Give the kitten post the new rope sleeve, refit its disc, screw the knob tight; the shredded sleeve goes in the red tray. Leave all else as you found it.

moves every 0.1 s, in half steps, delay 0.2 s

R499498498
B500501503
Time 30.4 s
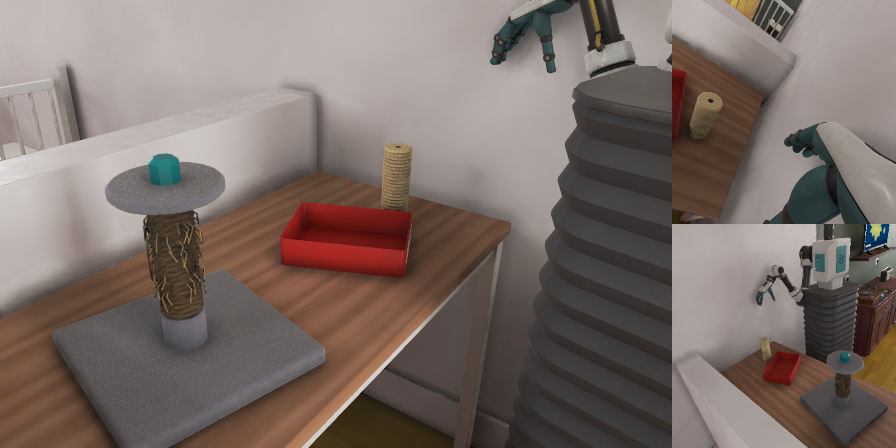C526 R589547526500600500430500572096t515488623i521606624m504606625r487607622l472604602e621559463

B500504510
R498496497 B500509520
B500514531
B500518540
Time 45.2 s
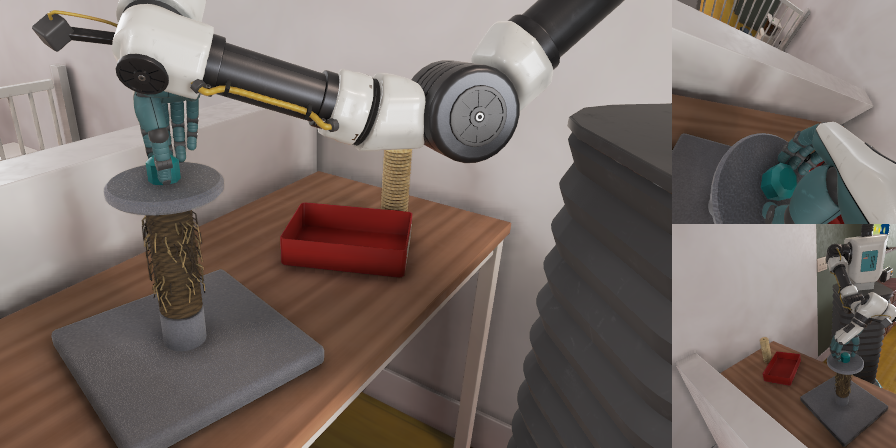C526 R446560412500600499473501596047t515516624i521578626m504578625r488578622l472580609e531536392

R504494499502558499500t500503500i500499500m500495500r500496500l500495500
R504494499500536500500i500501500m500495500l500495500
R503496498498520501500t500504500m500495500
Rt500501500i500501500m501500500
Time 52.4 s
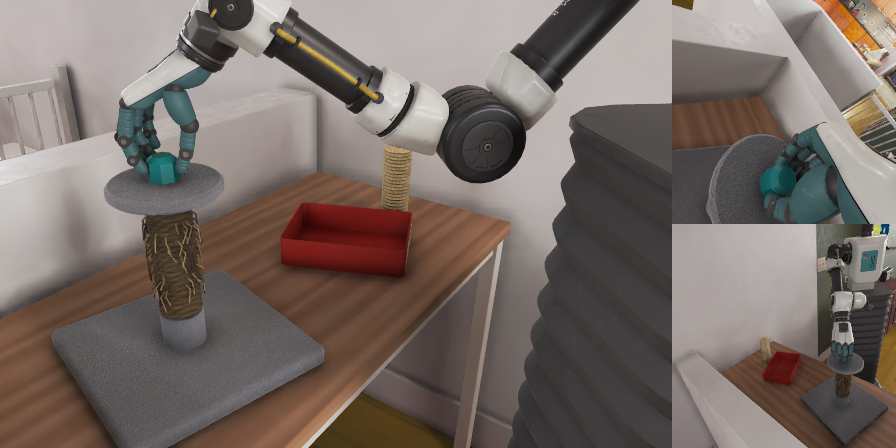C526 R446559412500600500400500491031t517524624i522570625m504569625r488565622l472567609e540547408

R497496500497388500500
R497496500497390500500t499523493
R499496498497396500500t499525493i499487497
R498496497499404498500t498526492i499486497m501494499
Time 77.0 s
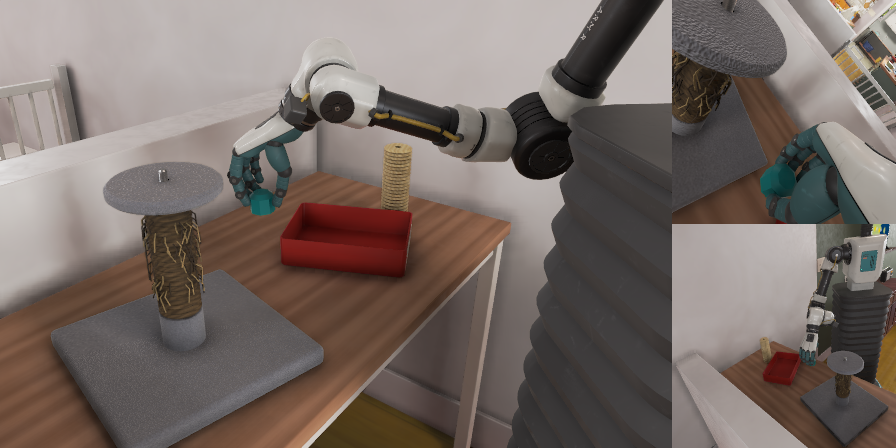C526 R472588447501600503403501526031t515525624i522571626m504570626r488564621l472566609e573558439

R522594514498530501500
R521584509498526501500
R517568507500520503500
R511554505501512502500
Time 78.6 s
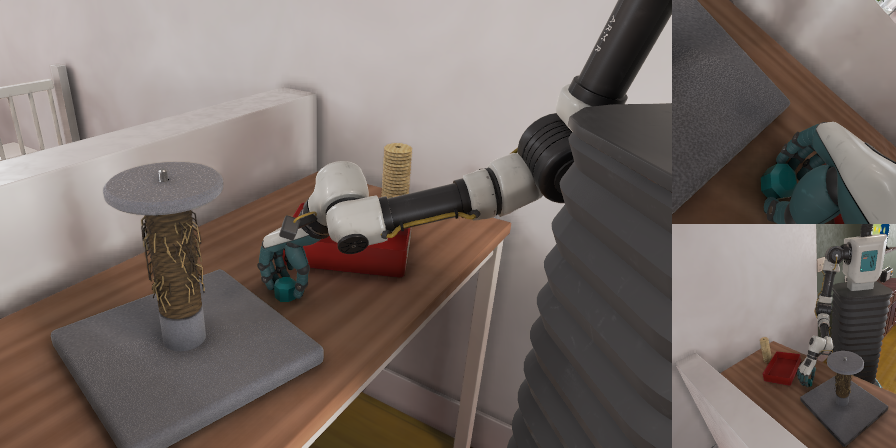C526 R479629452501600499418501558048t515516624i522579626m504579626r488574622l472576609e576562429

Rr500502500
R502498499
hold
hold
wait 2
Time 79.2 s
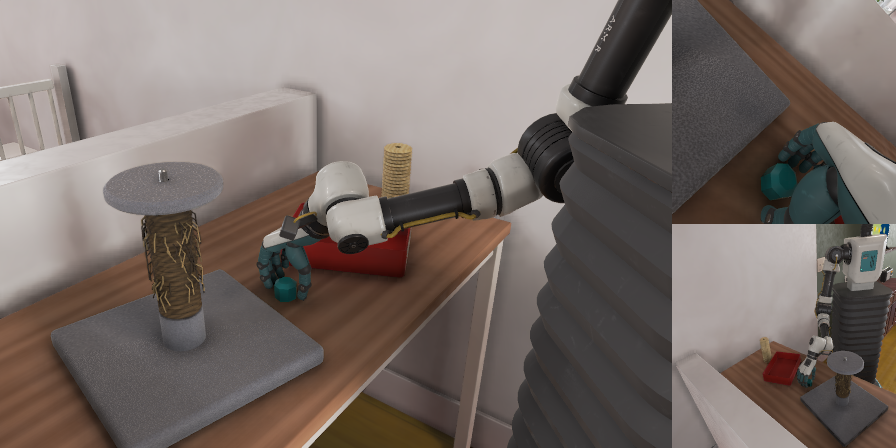C526 R478629452501600499418501557054t515512624i521581626m504581626r487581621l473583609e576562429

R499496498
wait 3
R500484500
R500468500501502502500t500506500i500495499m500495499r500495500l500495500
R499452498497506502500
R499444496490508503500i500495500m500495500r500495500
R497448495482514506500t500504500i500496500m500496500r500496500l500497500
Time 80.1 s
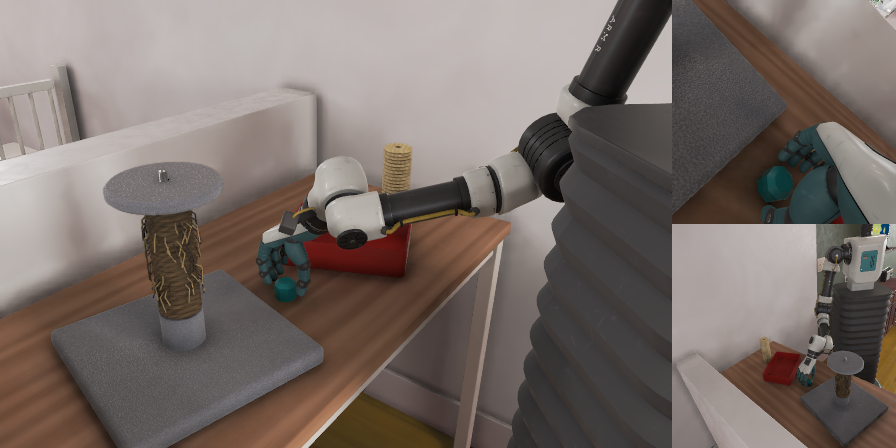C526 R478626452500600499418501558052t515513624i521580626m504580625r488580622l473582609e577562430

R495458493476520507500t501510499i500495500m500498500
R494464492471524508500t500502500i500498500m500498500l500498500
R495466489471524508500t500510498i500494499m500497499
R495466489470524507500t499497500i500501500m500499500
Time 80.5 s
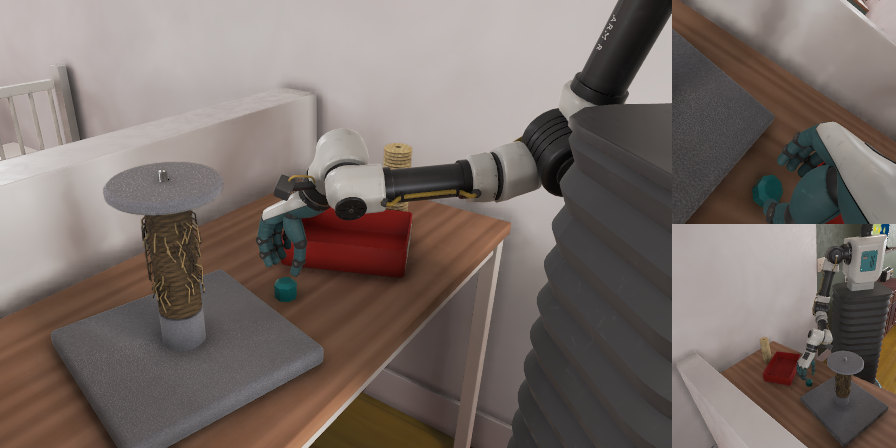C526 R477616451496599488425505565039t515520624i521574625m504575625r488574622l473577609e579561434

R495466489469522508500
R495466489469522508500
R496468488469522508500
R496468488469522505500
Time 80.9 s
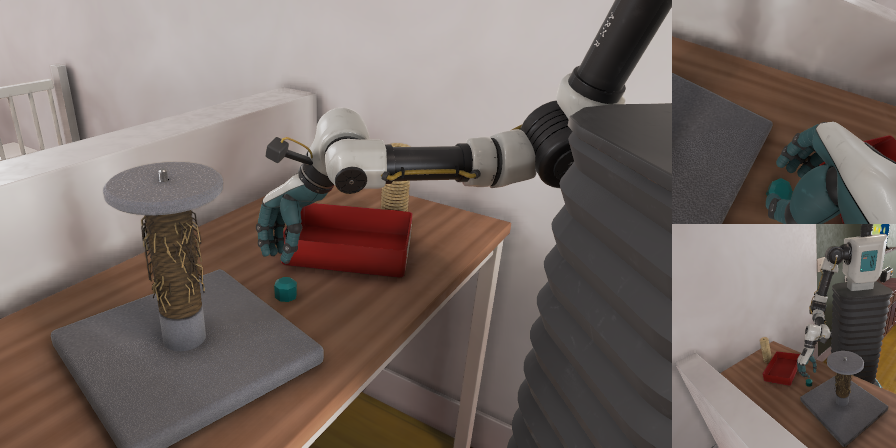C526 R476609449487594468436516575035t515523624i521572625m504573625r488574622l473576609e580560439

R496468488469522505500
R495468489469522505500
R496470488467520506500
R496470488467520506500
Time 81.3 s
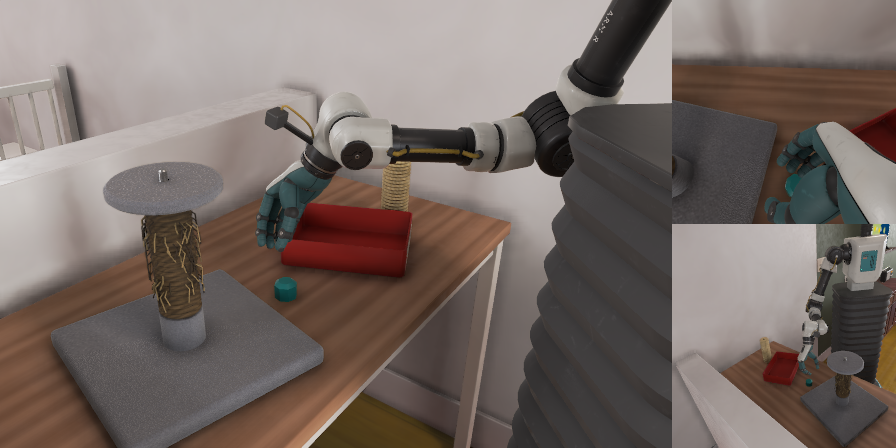C526 R475603446476584451447531579038t515521624i521573625m504573625r488574622l473576609e581558445

R496470488469520505500
R496470488468522503500
R496472488468522503500
R495472486468520503500
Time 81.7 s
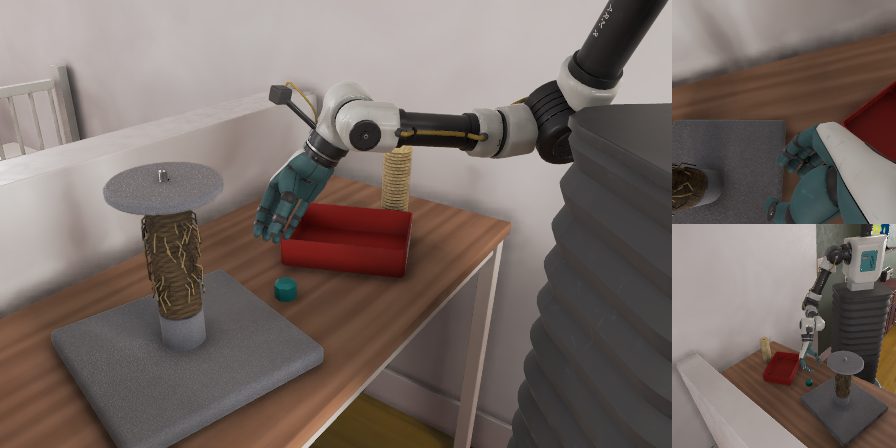C526 R473597443465570438458548577038t515521624i521573625m504573625r488574622l473576609e583555451

R497470485468520503500
R497470485467520502500
R497470485467520502500
R494470485468520503500
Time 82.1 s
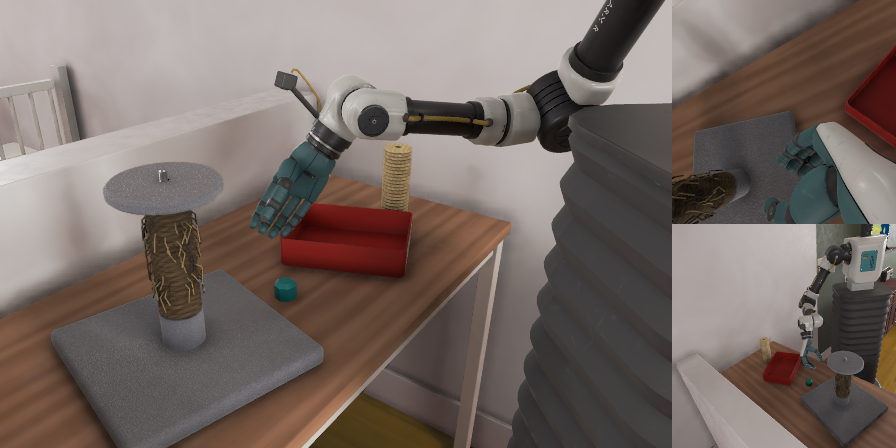C526 R472591440453553430468564570038t515521624i521573625m504573625r488574622l473576609e585552456

R497470485468520503500
R496470483467520502500
R496468483467520502500
R496468483467520502500
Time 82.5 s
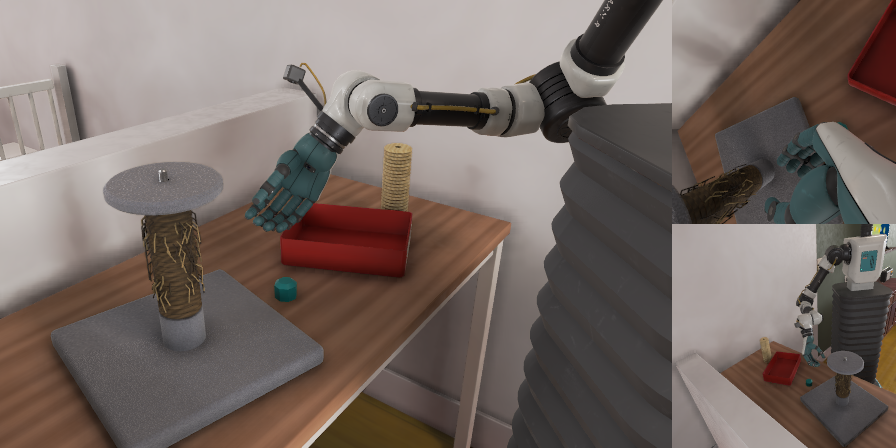C526 R471584437441535427476579557038t515521624i521573625m504573625r488574622l473576609e587550460

R496470483467520499500
R496470483466518500500
R496468483467518502500
R496468483467518502500
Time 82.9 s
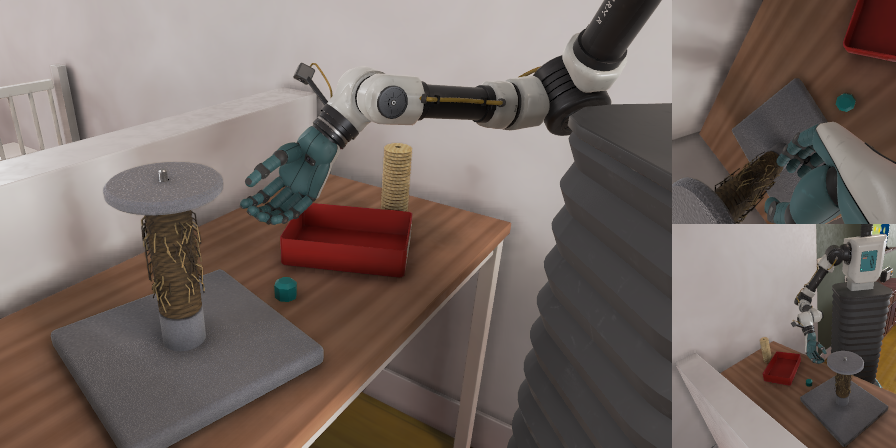C526 R469577434431517430483590539038t515521624i521573625m504573625r488574622l473576609e588548462

R496470483468516501500
R497474485470514499500
R498478487476512500500
R499482491483508500500
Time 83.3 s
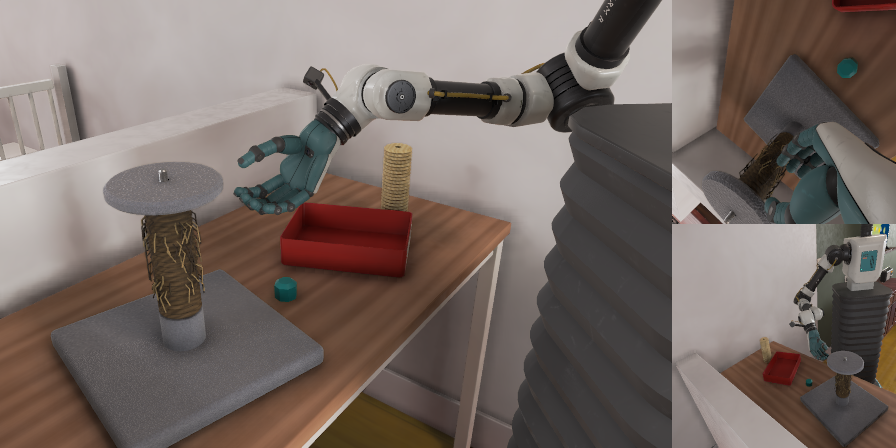C526 R468571432422501438486597518038t515521624i521573625m504573625r488574622l473576609e590547463

R498488494490504500500
R499492496494502499500
hold
hold
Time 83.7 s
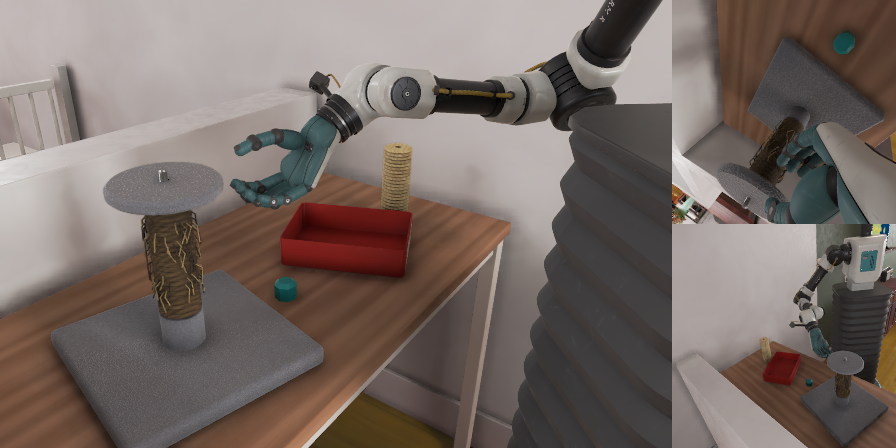C526 R467567430418493443487599506038t515521624i521573625m504573625r488574622l473576609e591547464

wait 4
R498500497
hold
R500498497
hold
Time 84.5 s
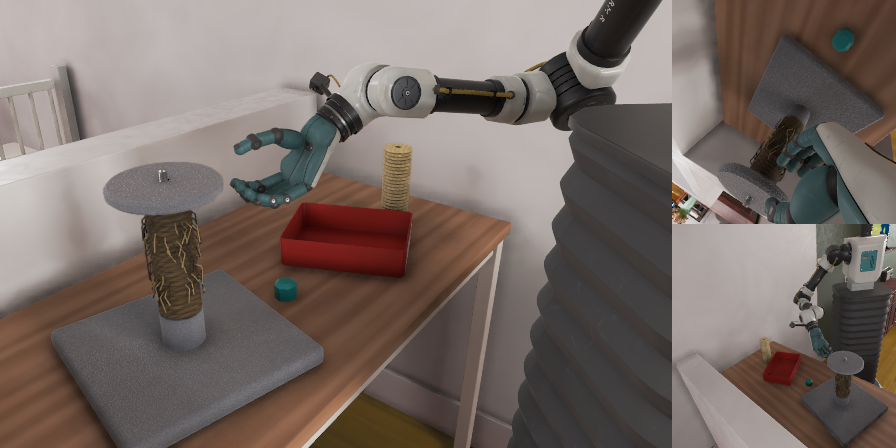C526 R467567430418492443488599505038t515521624i521573625m504573625r488574622l473576609e591547464

hold
R491498491
R482498486
R469498478
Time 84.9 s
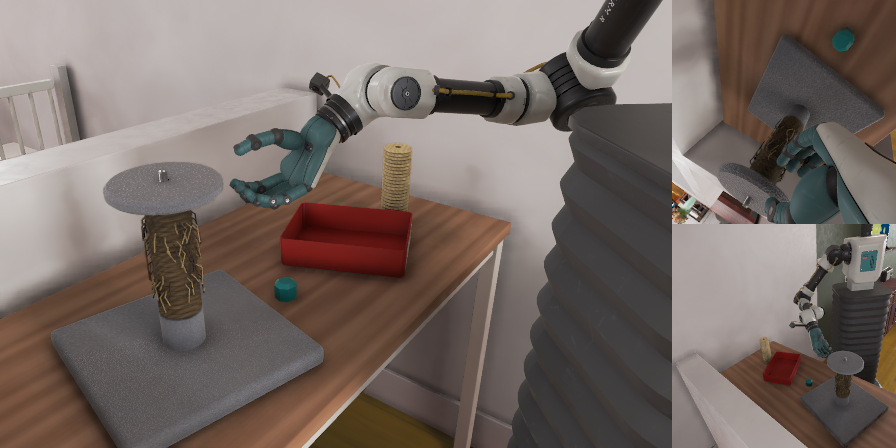C526 R467567430418492443488599505038t515521624i521573625m504573625r488574622l473576609e591547464

R461500474
R459498470
R463498472500500500500
R469498478
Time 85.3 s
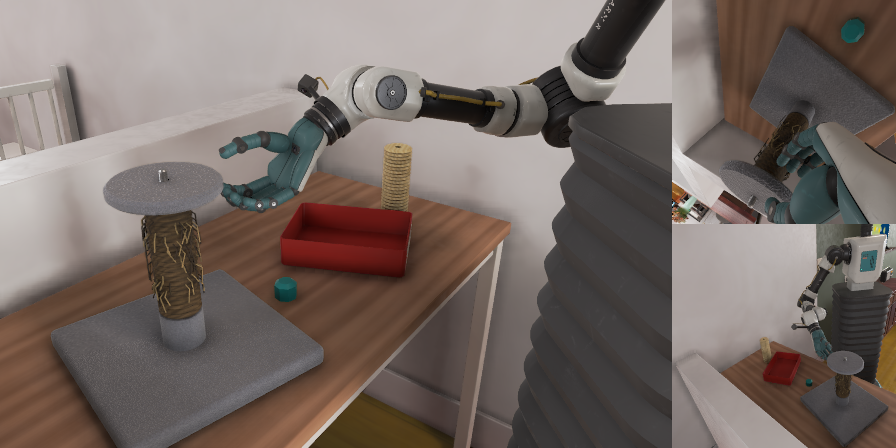C526 R462567426418492443488599504038t515521624i521573625m504573625r488574622l473576609e585552456

R478498484
R490498490
hold
hold
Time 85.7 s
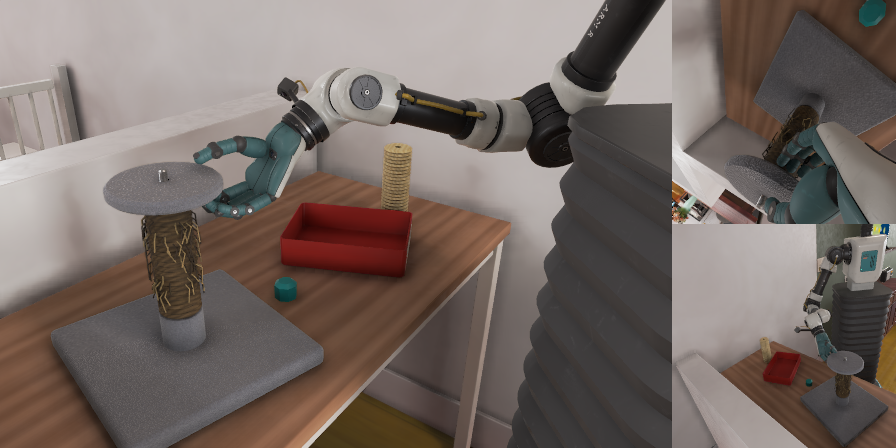C526 R455568422418492443487599504038t515521624i521573625m504573625r488574622l473576609e579556447

Rt500504500i500496500m500496500r500495500l500495500
hold
Ri500496500m500496500r500495500l500495500
Rt500503500i500496500m500496500r500495500l500495500
